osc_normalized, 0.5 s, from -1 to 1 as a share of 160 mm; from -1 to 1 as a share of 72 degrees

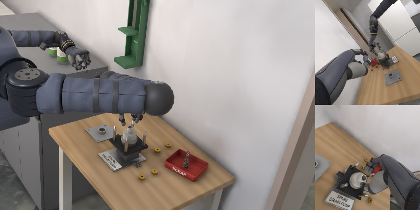R 495 -130 163, 2 -1 -100, 100 -5 2, 39, tips 15 20 124, 24 74 125, 6 74 125, -10 40 64, -21 39 59. L 501 222 201, 3 -64 -77, -3 77 -64, 0, tips 32 -78 95, 29 -109 121, 6 -40 64, -10 -38 59, -22 -37 55. Camera -302 -1082 958, 61 62 -50, 76 -64 12

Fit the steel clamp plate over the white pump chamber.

[0.002, 0.628, 0.033, 0.005, 0.007, 0.000, 0.12, 0.000, 0.000, 0.000, 0.000, 0.000, 0.000, 0.000, 0.000, 0.000, 0.000, 0.000, 0.008, 0.000, 0.000, 0.000, 0.000, 0.000, 0.000, 0.000, 0.000, 0.000, 1.00, 0.000, 0.000, 0.000, 0.000, 0.000, 0.000, 0.000, 0.000, 0.000, 0.000, 0.000, 0.000, 0.000, 0.000, 0.000]
